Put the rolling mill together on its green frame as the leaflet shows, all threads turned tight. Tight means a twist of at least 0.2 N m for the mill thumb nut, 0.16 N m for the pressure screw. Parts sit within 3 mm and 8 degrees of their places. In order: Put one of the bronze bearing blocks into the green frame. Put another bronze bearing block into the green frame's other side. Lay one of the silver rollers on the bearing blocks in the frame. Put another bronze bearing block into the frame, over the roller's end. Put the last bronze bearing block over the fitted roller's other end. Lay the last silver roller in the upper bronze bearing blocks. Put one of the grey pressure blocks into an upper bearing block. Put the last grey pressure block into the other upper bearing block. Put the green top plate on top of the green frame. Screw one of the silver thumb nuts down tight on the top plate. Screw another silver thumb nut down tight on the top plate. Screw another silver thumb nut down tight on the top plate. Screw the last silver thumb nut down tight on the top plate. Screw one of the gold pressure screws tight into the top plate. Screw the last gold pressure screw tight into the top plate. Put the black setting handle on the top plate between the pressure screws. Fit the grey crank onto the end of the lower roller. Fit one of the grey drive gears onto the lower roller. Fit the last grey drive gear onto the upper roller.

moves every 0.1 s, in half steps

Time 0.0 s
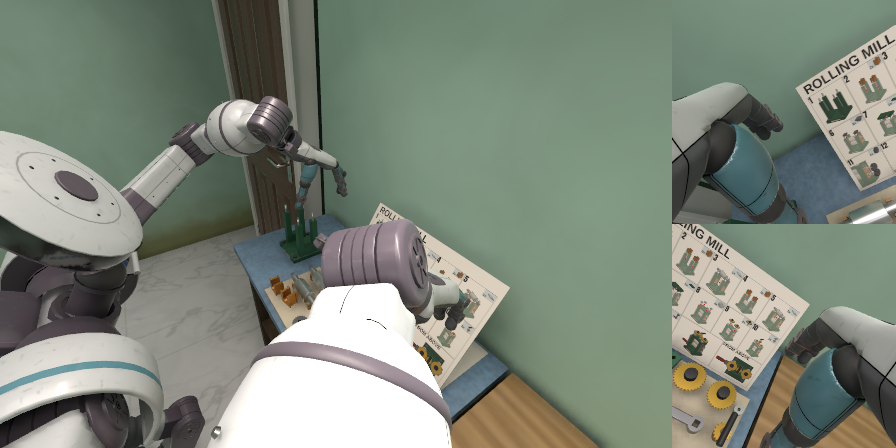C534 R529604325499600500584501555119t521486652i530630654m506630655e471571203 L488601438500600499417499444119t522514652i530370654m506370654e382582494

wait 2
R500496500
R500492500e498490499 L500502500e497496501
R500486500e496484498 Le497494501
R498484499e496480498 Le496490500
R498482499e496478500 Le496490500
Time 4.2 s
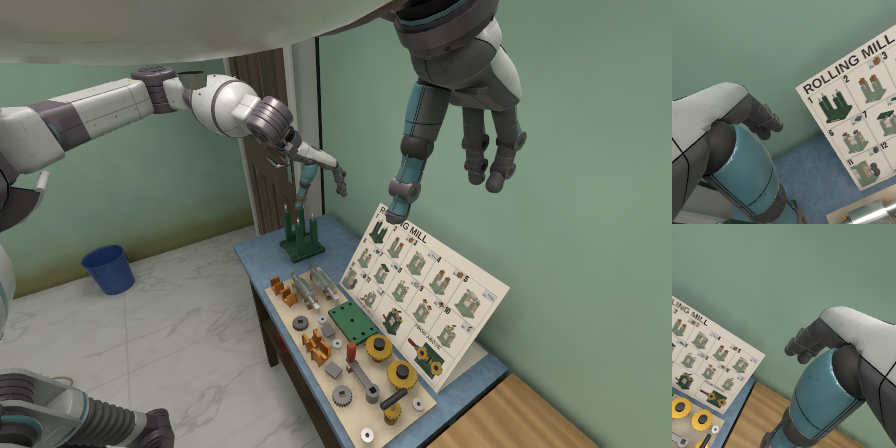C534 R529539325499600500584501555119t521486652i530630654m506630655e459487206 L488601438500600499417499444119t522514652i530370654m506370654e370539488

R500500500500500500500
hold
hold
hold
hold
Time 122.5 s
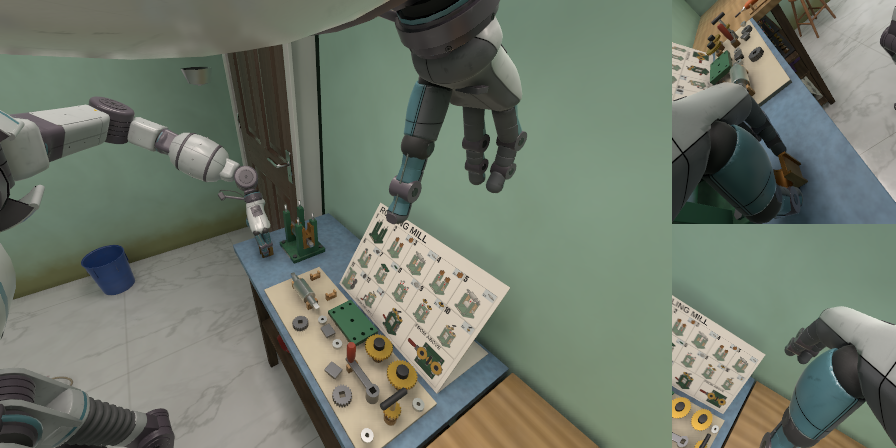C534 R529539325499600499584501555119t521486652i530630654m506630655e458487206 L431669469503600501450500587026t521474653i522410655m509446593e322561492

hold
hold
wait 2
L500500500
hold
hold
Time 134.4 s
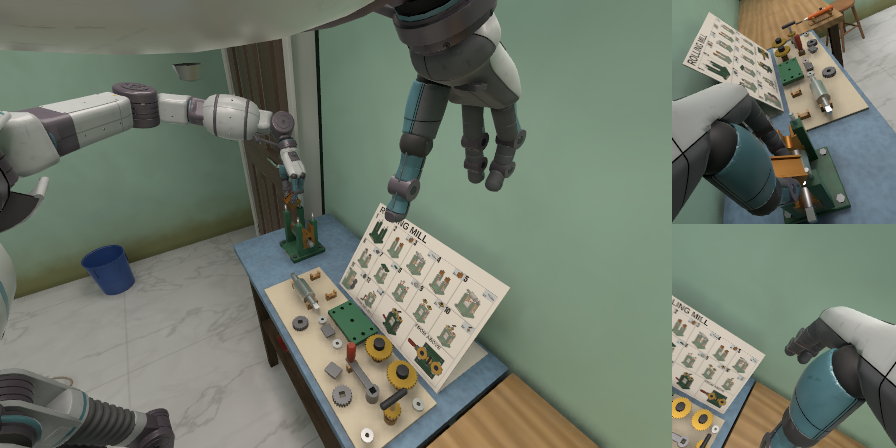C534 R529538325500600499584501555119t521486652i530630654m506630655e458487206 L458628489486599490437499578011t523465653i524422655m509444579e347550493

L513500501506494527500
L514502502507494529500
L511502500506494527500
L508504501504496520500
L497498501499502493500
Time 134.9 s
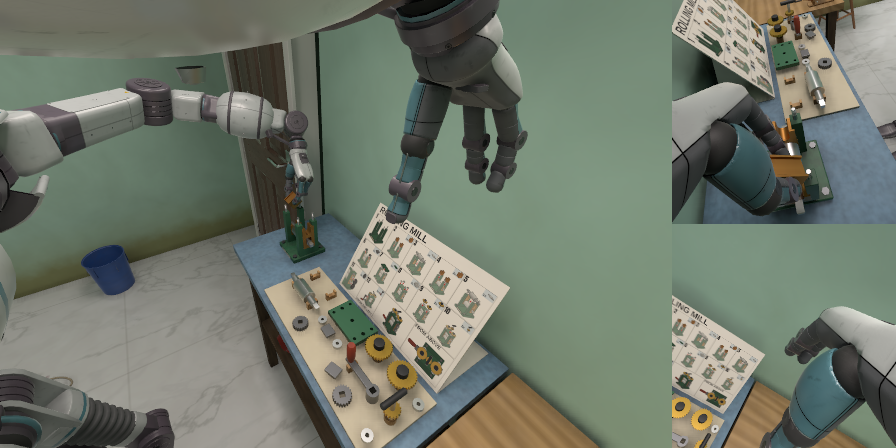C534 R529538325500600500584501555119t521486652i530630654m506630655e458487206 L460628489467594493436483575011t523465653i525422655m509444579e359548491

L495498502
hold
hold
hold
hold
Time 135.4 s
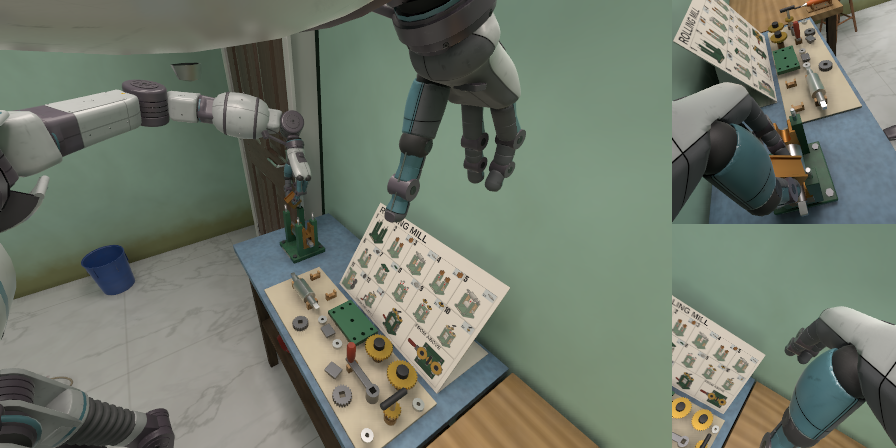C534 R529538325499600500584501555119t521486652i530630654m506630655e458487206 L459628489473596492436488576011t522465653i524422655m509444579e356549492

hold
L500504500501498503500
L502508501500498504500
L502510501
L504512502500500504500
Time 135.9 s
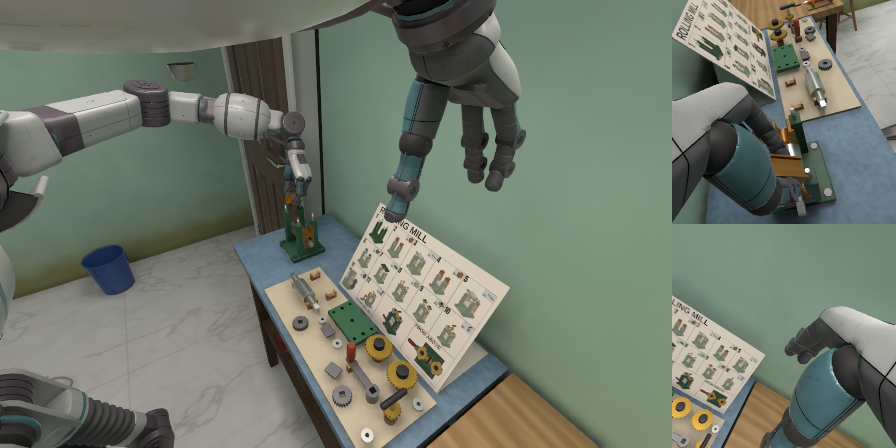C534 R529538325500600500584501555119t521486652i530630654m506630655e458487206 L459629489471595492436487576011t523465653i525422655m509444579e357549492

L502498501500500500500
L504494502500500500500
hold
hold
hold
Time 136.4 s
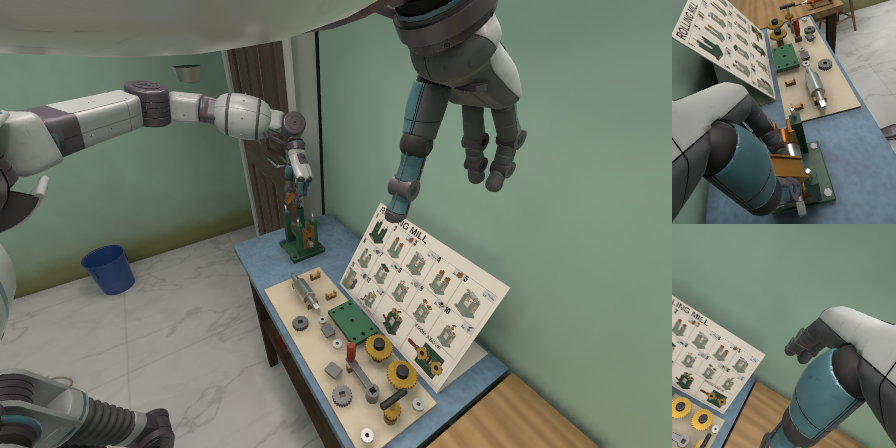C534 R529538325499600500584501555119t521486652i530630654m506630655e458487206 L460629489471595492436487576011t523465653i525422655m509444579e357549492

hold
L501502503
hold
hold
hold
hold
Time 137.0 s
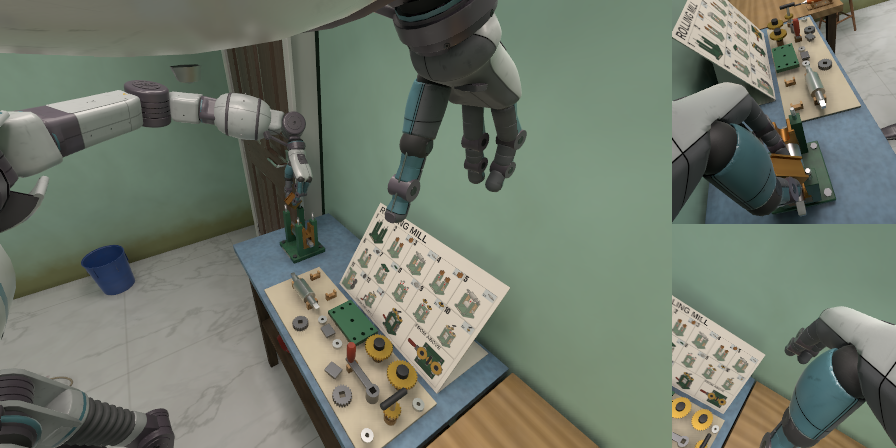C534 R529538325500600500584501555119t521486652i530630654m506630655e458487206 L460629489471595492436487576011t523465653i525422655m509444579e357549492

L502500501
hold
hold
L499500502
hold
hold
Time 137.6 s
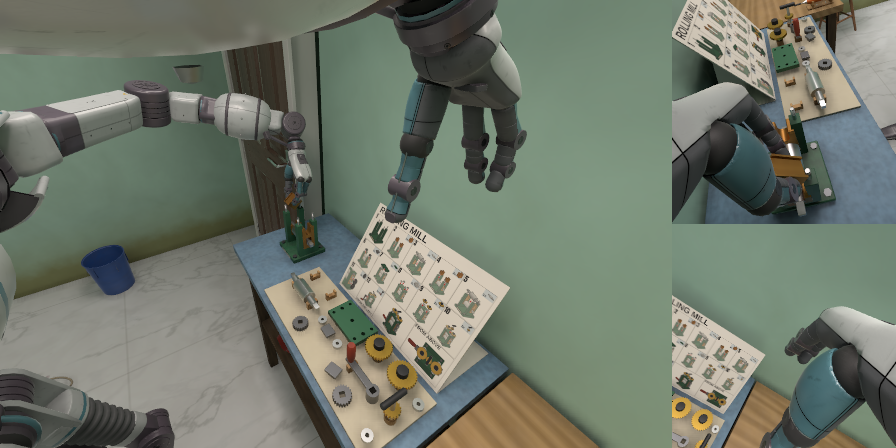C534 R529538325499600500584501555119t521486652i530630654m506630655e458487206 L460629489471595492436486576011t523465653i525422655m509444579e357549492

L501500503
L500500504
hold
L503500503
L504502502
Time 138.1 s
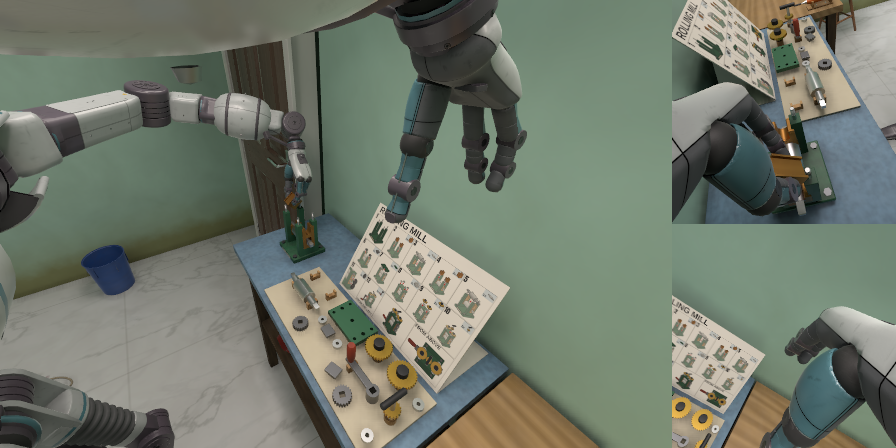C534 R529538325500600500584501555119t521486652i530630654m506630655e458487206 L460629489471595492436487576011t523464653i525422655m509444579e357549492

hold
L502502501
hold
hold
L501502503
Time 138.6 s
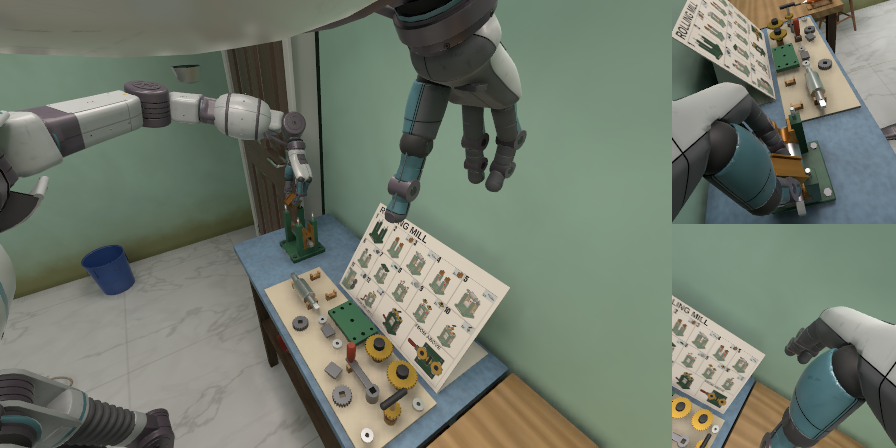C534 R529538325499600500584501555119t521486652i530630654m506630655e458487206 L460629489471595492436487576011t523465653i525422655m509444579e357549492

L501506503
L501510503
L501510503
L503512503
L503512503
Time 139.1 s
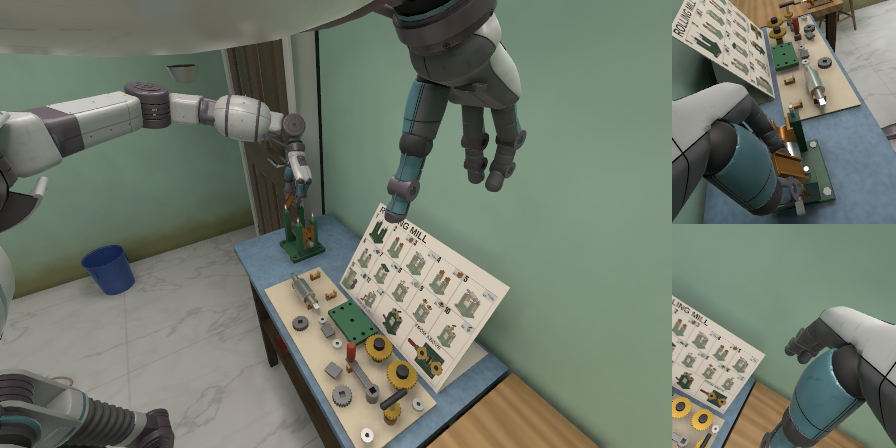C534 R529538325500600500584501555119t521486652i530630654m506630655e458487206 L459631489471595492436487576011t524465653i525422655m509444579e357550492

L503512503
L504496502
hold
hold
hold
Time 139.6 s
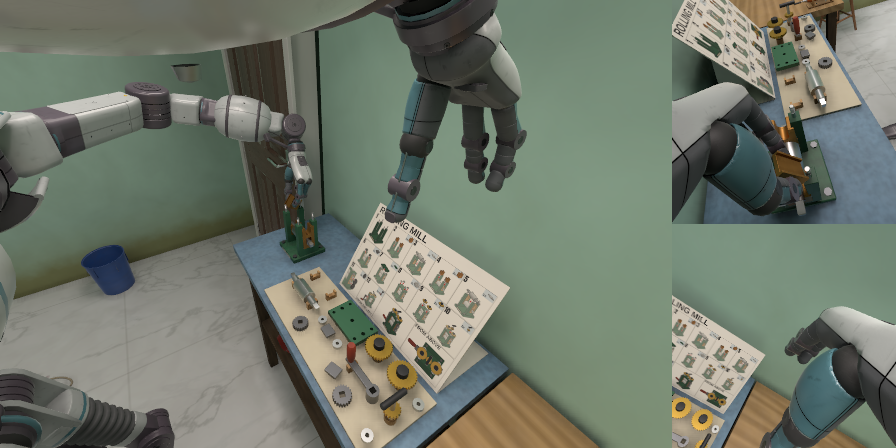C534 R529538325499600500584501555119t521486652i530630654m506630655e458487206 L460631489471595492436487576011t524465653i525422655m509444579e357550492

hold
L501500503
L501498503
L501492503
L502490501
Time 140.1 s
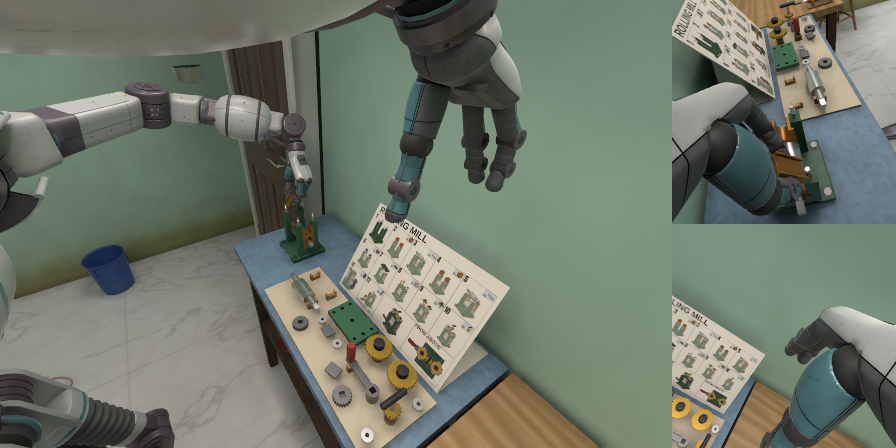C534 R529538325499600500584501555119t521486652i530630654m506630655e458487206 L460630489471595492436487576011t523465653i525422655m509444579e357550492

L502492501
L500496500501500503500
hold
L500498500500500500500
hold
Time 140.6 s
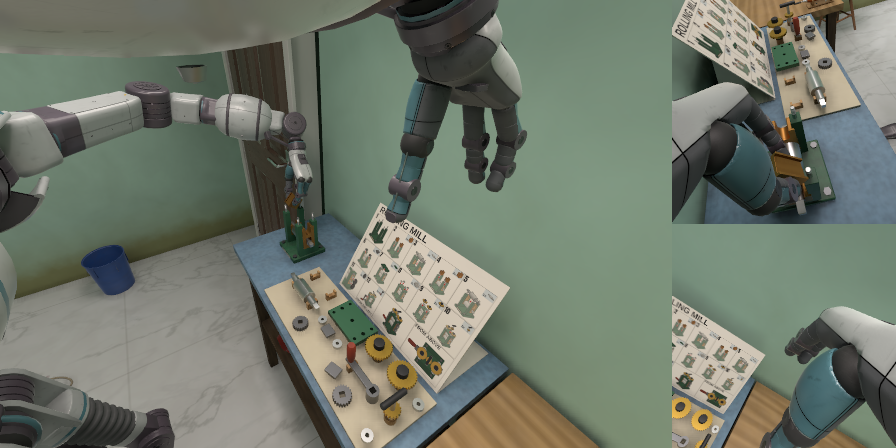C534 R529538325499600500584501555119t521486652i530630654m506630655e458487206 L460629489470595492436486576011t522465653i524422655m509444579e357550492

hold
hold
L502500496498498499500
L505502494496496498500
L506502492495494498500
L503502493495494498500
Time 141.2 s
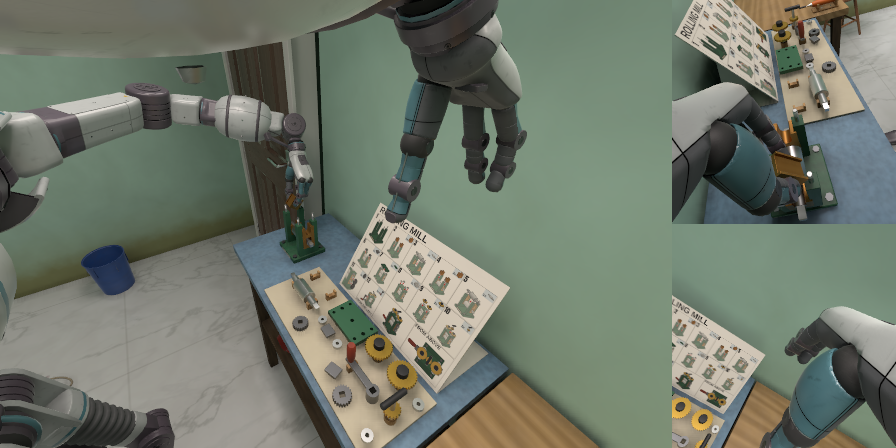C534 R529538325499600500584501555119t521486652i530630654m506630655e458487206 L461630488472595489434489574011t522465653i524422655m509444579e357551492

L502506495
L501510498
L500498500
hold
hold
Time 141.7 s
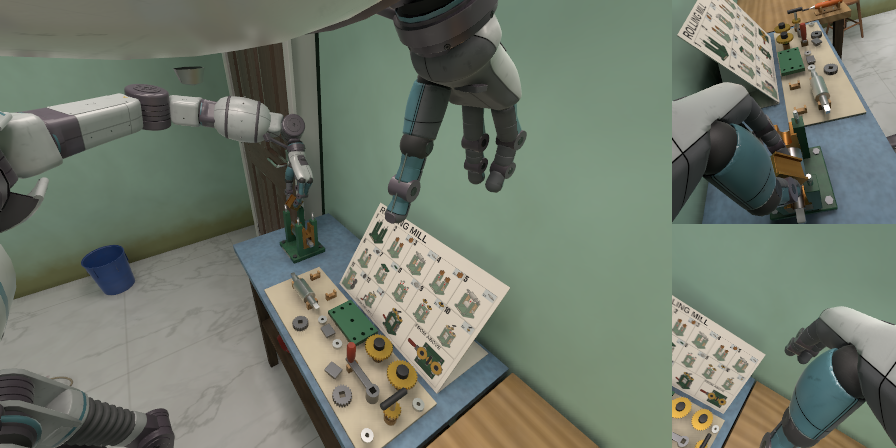C534 R529539325499600500584501555119t521486652i530630654m506630655e458487206 L461630487472595488433490573011t522465653i524422655m509444579e356552492

hold
hold
hold
hold
L503502499
L501504498498500499500
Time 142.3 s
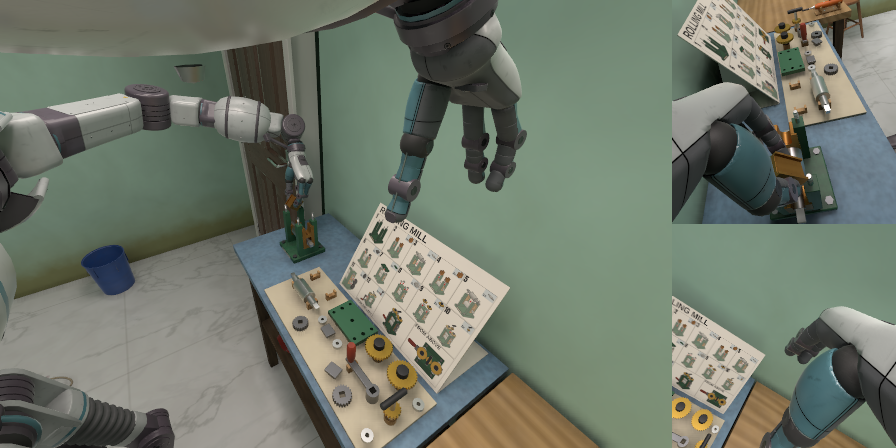C534 R529538325500600500584501555119t521486652i530630654m506630655e458487206 L461630487472595488433490573011t522465653i524422655m509444579e356552492

L501506498
L500498500500500500500
hold
hold
hold
hold
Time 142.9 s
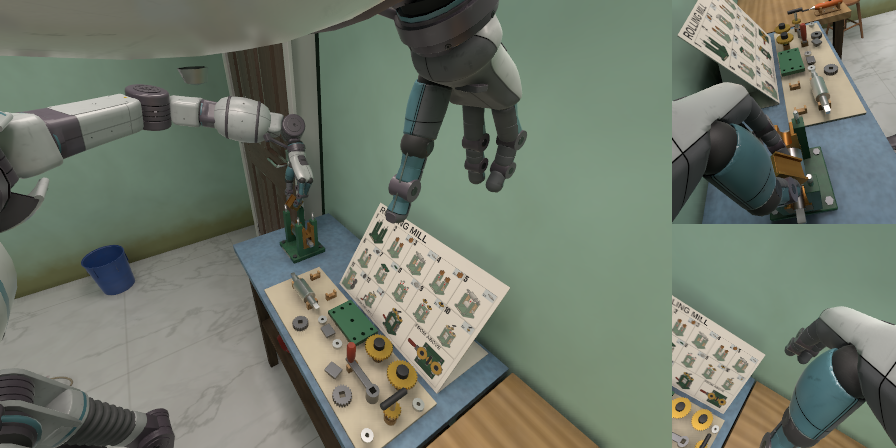C534 R529538325499600500584501555119t521486652i530630654m506630655e458487206 L461630487472595488433490573011t522464653i524422655m509444579e356552492

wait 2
L500500500
L502502501
hold
L503500499
hold
L501500498
hold
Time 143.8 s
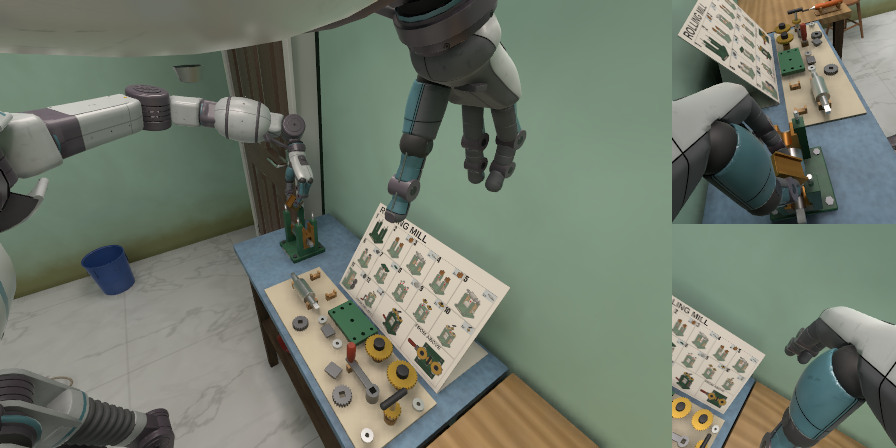C534 R529538325499600500584501555119t521486652i530630654m506630655e458487206 L461630487472595488433490573011t522465653i524422655m509444579e356552492

L498500499
hold
hold
L499500502
hold
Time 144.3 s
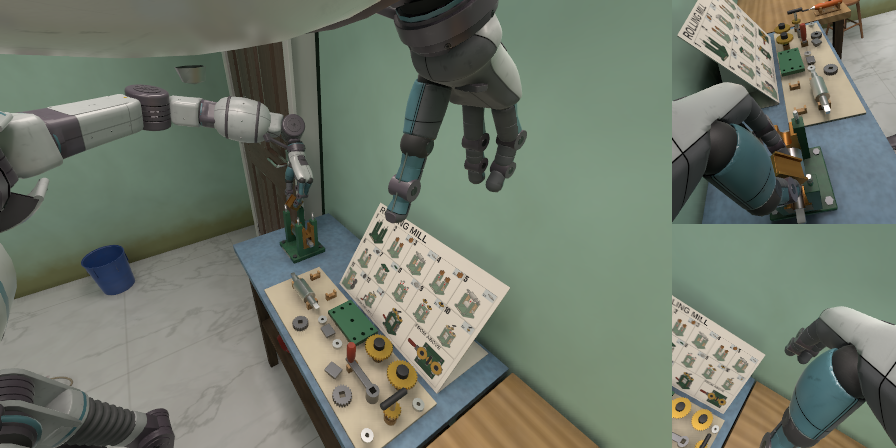C534 R529538325499600500584501555119t521486652i530630654m506630655e458487206 L461630487472595488433490574011t522464653i524422655m509444579e356552492

L501500503
L502500501
L503500499
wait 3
L500502500
L500504500
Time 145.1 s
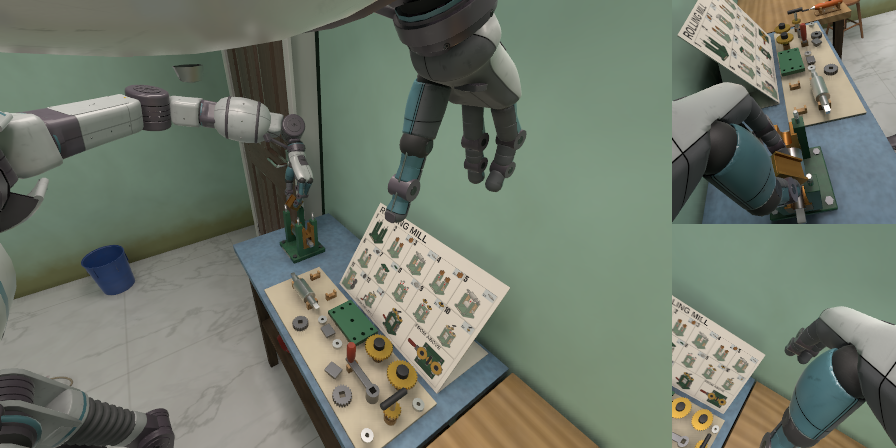C534 R529538325499600500584501555119t521486652i530630654m506630655e458487206 L461630487472595488433490573011t522465653i525422655m509444579e356552492

L500506500
L501510498
L500498500
hold
hold
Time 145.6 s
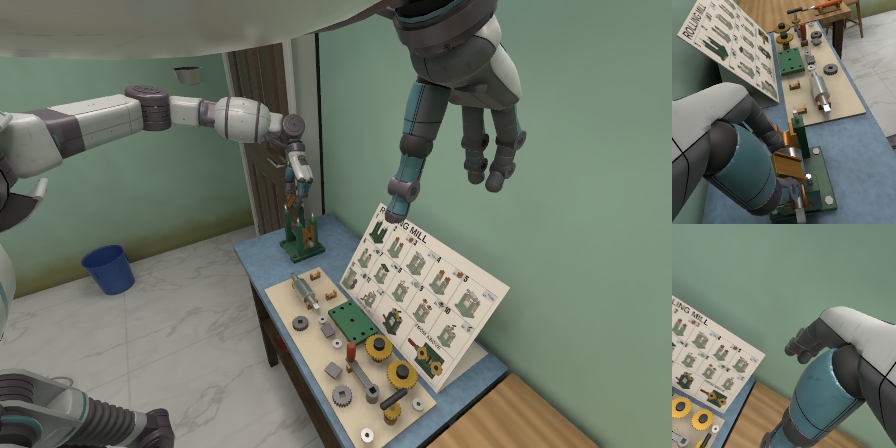C534 R529539325499600499584501555119t521486652i530630654m506630655e458487206 L461630487472595488433490574011t522465653i524422655m509444579e356552492

hold
hold
hold
L503494499
L503490499
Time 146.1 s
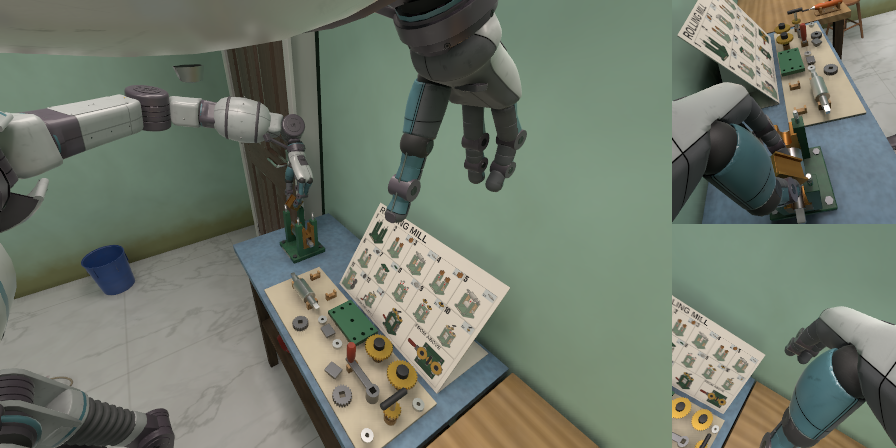C534 R529538325499600500584501555119t521486652i530630654m506630655e458487206 L461630487472595487433490573011t522465653i524422655m509444579e356552492

L502490501
L500494500t505473491
hold
hold
hold
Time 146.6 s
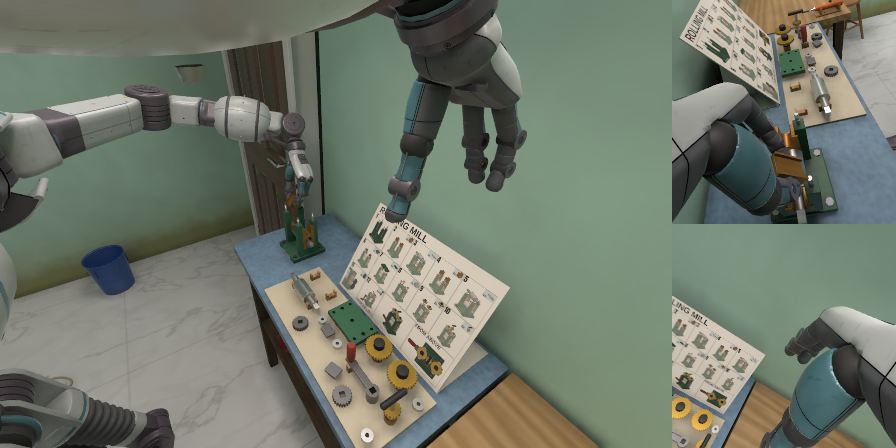C534 R529538325499600500584501555119t521486652i530630654m506630655e458487206 L461629487472595487433490573011t523465653i524422655m509444579e356552492

L499498502497498501500
L499500502494494499500
L498502504491492500500
L497506501
L498506499497498501500
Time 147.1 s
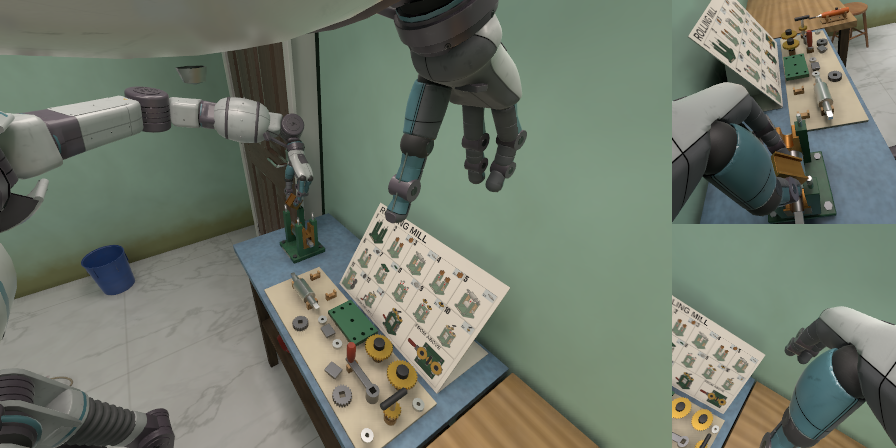C534 R529538325499600500584501555119t521486652i530630654m506630655e458487206 L461629487472594482430493571011t523465653i524422655m509444579e355553492

L500508500
L500508500
L500498500
hold
hold
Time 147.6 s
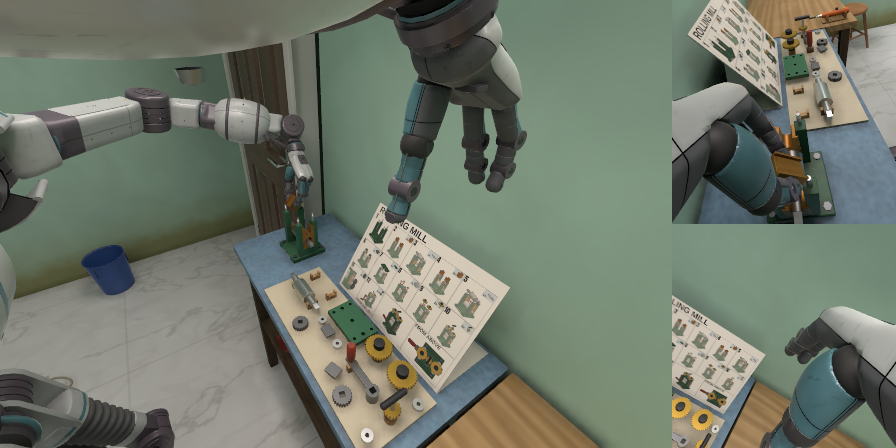C534 R529539325499600500584501555119t521486652i530630654m506630655e458487206 L461630487472594482430493571011t523464653i524422655m509444579e356554492

hold
hold
hold
hold
hold
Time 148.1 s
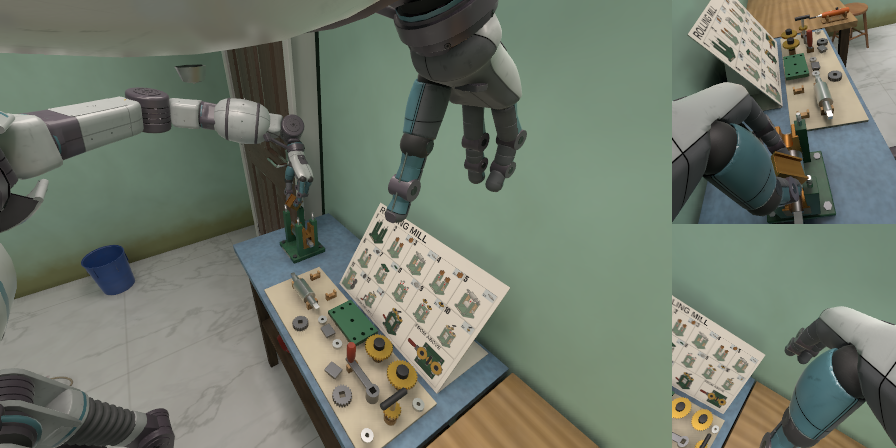C534 R529538325499600500584501555119t521486652i530630654m506630655e458487206 L461630487472594482430493571011t523464653i524422655m509444579e356554492

L500500500
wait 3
L501500498
hold
L499500497
hold
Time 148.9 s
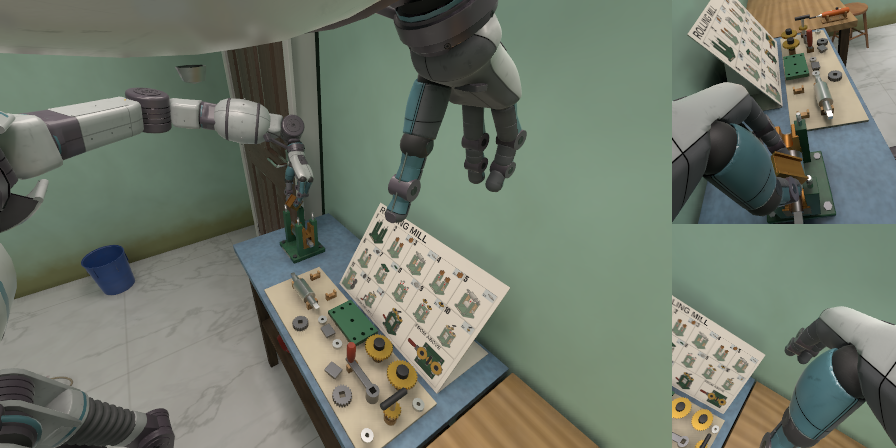C534 R529538325499600500584501555119t521486652i530630654m506630655e458487206 L461630487472594482430493571011t523464653i524422655m509444579e356554492

L498500499
L497500501
hold
L499500502
hold
hold
L502500501
L500500500
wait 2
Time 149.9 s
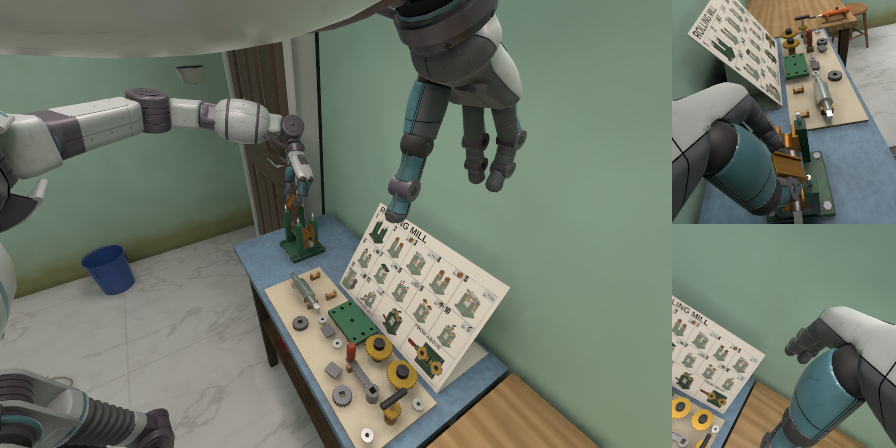C534 R529538325499600500584501555119t521486652i530630654m506630655e458487206 L461630487472594482430493571011t523464653i524422655m509444579e356554492

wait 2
L500504500
L500506500
L500510500t503474491
L500498500
hold
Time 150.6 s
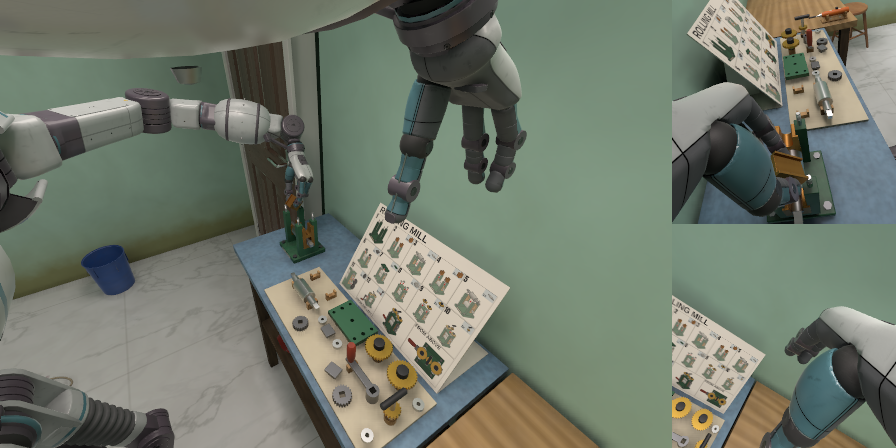C534 R529539325499600500584501555119t521486652i530630654m506630655e458487206 L461630487472594482430493571011t523464653i524422655m509444579e356554492

hold
hold
hold
hold
L500494500
